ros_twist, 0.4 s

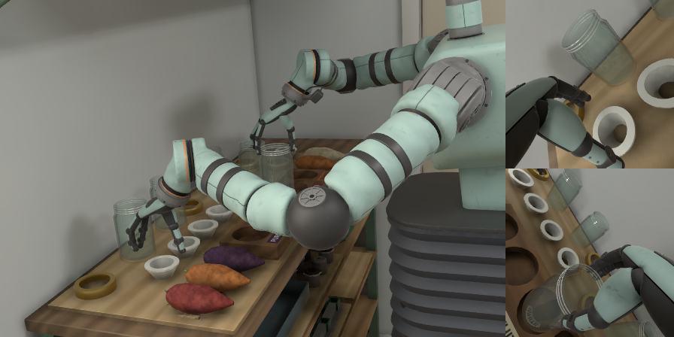R 441 0 168, 0 0 -100, 94 34 0, 61, tips 13 4 105, 18 78 106, 3 77 105. L 566 344 72, 0 0 -100, -100 0 0, 81, tips 13 8 104, 18 -86 105, 3 -87 105. Base. Camera -17 1247 539, 37 -88 -30, -93 -36 -9

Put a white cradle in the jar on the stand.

right_twist: {linear: {x: 0.001, y: -0.001, z: -0.003}, angular: {x: 0.00, y: 0.00, z: 0.00}}
right_gripper: {position: 0.047}
right_thumb: {thumb_x: 0.000, thumb_y: 0.000, thumb_z: 0.000}
right_index: {index_x: 0.000, index_y: 0.000, index_z: 0.000}
right_middle: {middle_x: 0.000, middle_y: 0.000, middle_z: 0.000}
left_twist: {linear: {x: 0.000, y: 0.000, z: -0.006}, angular: {x: 0.00, y: 0.00, z: 0.00}}
left_gripper: {position: 0.081}
left_thumb: {thumb_x: 0.000, thumb_y: 0.000, thumb_z: 0.000}
left_index: {index_x: 0.000, index_y: 0.000, index_z: 0.000}
left_middle: {middle_x: 0.000, middle_y: 0.000, middle_z: 0.000}
cmd_vel: {linear: {x: 0.000, y: 0.000}, angular: {z: 0.000}}
